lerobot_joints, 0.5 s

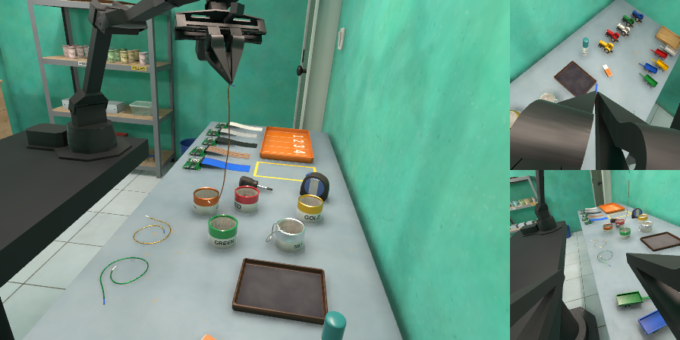R joints -2 -15 143 81 74 49, 307 -283 221, 14 95 -29, 99 -12 9, 66. L joints 30 29 42 21 75 147, 536 111 333, 29 -57 -77, -90 -44 -1, 1. Camera 624 -410 407, -6 91 -40, 99 10 7
{"right_j1.pos": -1.5, "right_j2.pos": -14.7, "right_j3.pos": 142.7, "right_j4.pos": 80.6, "right_j5.pos": 74.2, "right_j6.pos": 49.0, "right_grip.pos": 100, "left_j1.pos": 30.1, "left_j2.pos": 29.1, "left_j3.pos": 42.1, "left_j4.pos": 21.2, "left_j5.pos": 74.7, "left_j6.pos": 147.0, "left_grip.pos": 2}

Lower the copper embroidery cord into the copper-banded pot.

{"right_j1.pos": -1.5, "right_j2.pos": -14.7, "right_j3.pos": 142.7, "right_j4.pos": 80.6, "right_j5.pos": 74.2, "right_j6.pos": 49.0, "right_grip.pos": 100, "left_j1.pos": 21.6, "left_j2.pos": 9.2, "left_j3.pos": 72.6, "left_j4.pos": 26.6, "left_j5.pos": 64.8, "left_j6.pos": 138.2, "left_grip.pos": 1}
